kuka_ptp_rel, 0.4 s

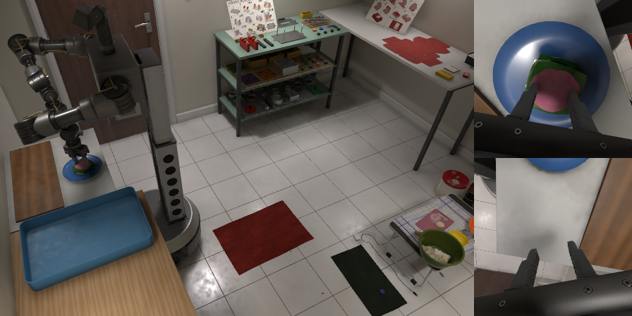R joints 92 27 -117 132 -68 -15 74, 363 -198 136, 0 0 -100, 89 46 0, 47. L joints 80 -4 -121 113 -65 -21 74, 315 29 44, 0 0 -100, -75 66 0, 48. Torso joints 844. Base. Camera 184 1646 1376, -31 -67 -67, -91 42 1

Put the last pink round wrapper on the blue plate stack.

R: PTP_REL {A1 0.00, A2 0.00, A3 -0.01, A4 0.10, A5 -0.01, A6 -0.07, A7 0.09}
L: PTP_REL {A1 1.89, A2 0.16, A3 1.34, A4 2.48, A5 -1.27, A6 1.13, A7 2.18}
L: GRIP(51.4)
